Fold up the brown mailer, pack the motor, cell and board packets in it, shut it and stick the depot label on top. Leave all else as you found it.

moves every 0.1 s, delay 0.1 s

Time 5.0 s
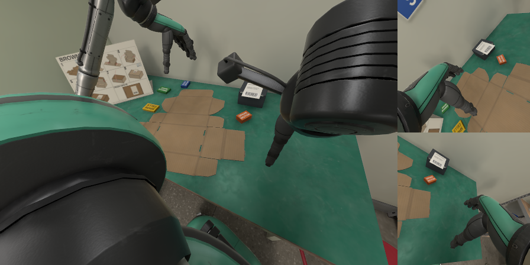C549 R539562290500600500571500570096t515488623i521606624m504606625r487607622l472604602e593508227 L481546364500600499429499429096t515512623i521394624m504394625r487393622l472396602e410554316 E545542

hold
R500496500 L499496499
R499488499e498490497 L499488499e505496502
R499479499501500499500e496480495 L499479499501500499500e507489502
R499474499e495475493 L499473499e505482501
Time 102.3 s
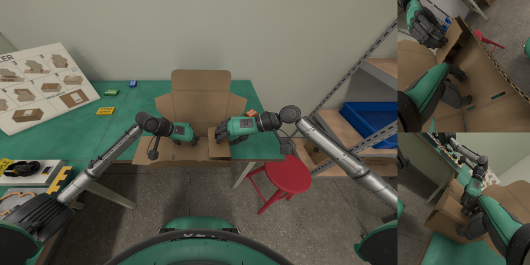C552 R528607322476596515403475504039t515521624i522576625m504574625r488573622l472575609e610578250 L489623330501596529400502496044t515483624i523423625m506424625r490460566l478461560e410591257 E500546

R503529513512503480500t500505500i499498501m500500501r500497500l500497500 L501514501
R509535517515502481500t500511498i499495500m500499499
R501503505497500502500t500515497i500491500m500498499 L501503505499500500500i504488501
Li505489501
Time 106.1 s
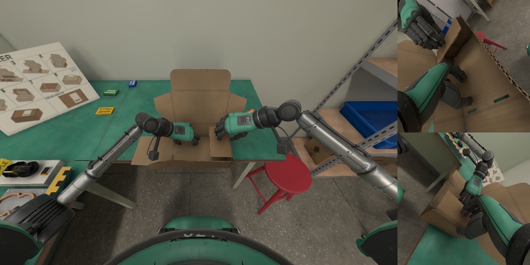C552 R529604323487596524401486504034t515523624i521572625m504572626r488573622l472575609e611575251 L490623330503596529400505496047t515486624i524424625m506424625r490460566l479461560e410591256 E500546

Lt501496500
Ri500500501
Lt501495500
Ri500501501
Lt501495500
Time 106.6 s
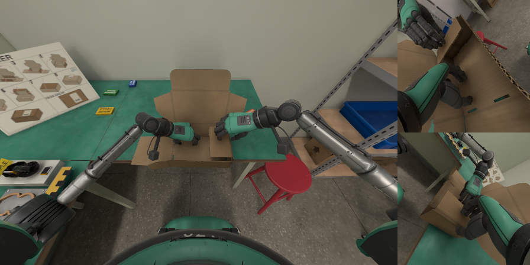C552 R529604323487596524401486504036t515521624i521572626m504573626r488573622l472575609e611575251 L490623330503596529400505496046t515485624i524424625m506424625r490460566l479461560e410591256 E500546

Li499511499
Lt502495500
R499502502499500500500
R499504502498500499500i500501500 Lt502496500
R499506502498500499500
R499506503497500499500i500500499
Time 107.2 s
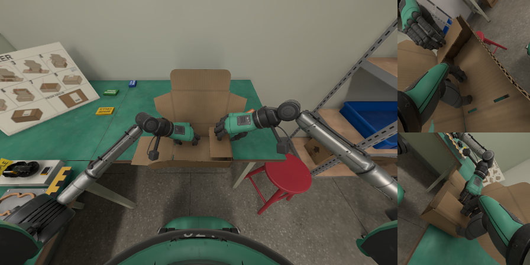C552 R529605323487596523401486504036t515521624i521572626m504573626r488573622l472575609e611575252 L490623330503596529400505496043t515482625i524424625m506424625r490460566l479461560e410591256 E500546

R500506503498500498500
R500507503499500498500 Li500510499
R500507502499500498500
R500507502500500497500
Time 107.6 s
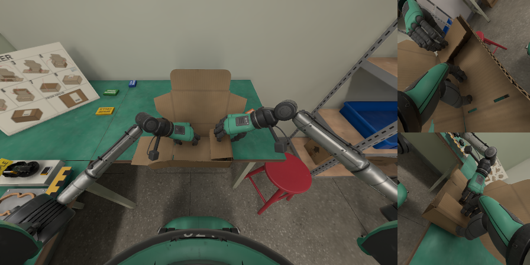C552 R529607324489597521401488504037t515521624i521573625m504573626r488573622l472575609e610576253 L490623330503596529400505496043t515482625i524424625m506424625r490460566l479461560e410591256 E500546

R500507502501501497500
R501507502502501497500
R501508502502500496500
R502508502502500496500i500499501 Lt502498499
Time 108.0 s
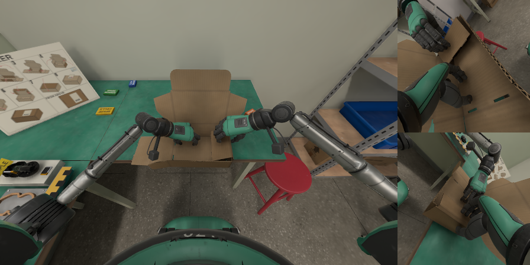C552 R529609324493597522401491505037t515521624i521573625m504573626r488573622l472575609e610576253 L490623330503596529400505496043t515482625i524424625m506424625r490460566l479461560e410591256 E500546

R503508503502500496500 Li499510499
R503509503502500495500
R503509503i500497500m500499500
R503509503500501497500i500496500 Lt501501500
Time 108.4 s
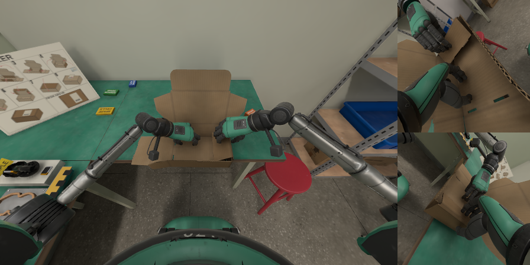C552 R530610325497597526400496504038t515521624i521575626m504573625r488573622l472575609e610576253 L490623330504596529400505496041t516480624i523424625m506424625r490460566l479461560e410591256 E500546

R500501503500500500500
R499501502498500500500i500495500m499498500 Lt501502501
Li500509499
Ri500495499m500500499 Lt501502501
